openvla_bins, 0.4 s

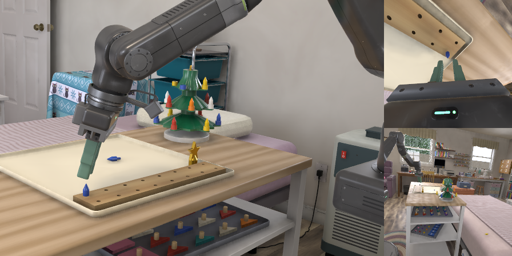R -190 73 939, -30 93 22, -2 22 -97, 22. Base. Camera 1158, 6 -97 -22

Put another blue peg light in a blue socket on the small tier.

129 128 128 125 182 140 51 128 128 128
